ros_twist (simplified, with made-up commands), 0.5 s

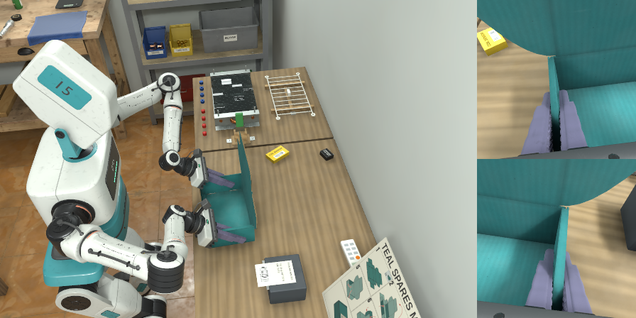R 516 -123 28, 78 3 -63, 4 -100 0, 9. L 506 122 44, 79 3 -61, 5 -100 1, 9. Base. Camera 468 -977 1212, 5 72 -69, 99 -12 -5

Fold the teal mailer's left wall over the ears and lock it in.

right_twist: {linear: {x: 0.000, y: 0.000, z: 0.001}, angular: {x: 0.00, y: 0.00, z: 0.00}}
right_gripper: {position: 0.005}
left_twist: {linear: {x: 0.000, y: 0.001, z: -0.055}, angular: {x: 0.01, y: 0.00, z: -0.08}}
left_gripper: {position: 0.007}
cmd_vel: {linear: {x: 0.000, y: 0.000}, angular: {z: 0.000}}
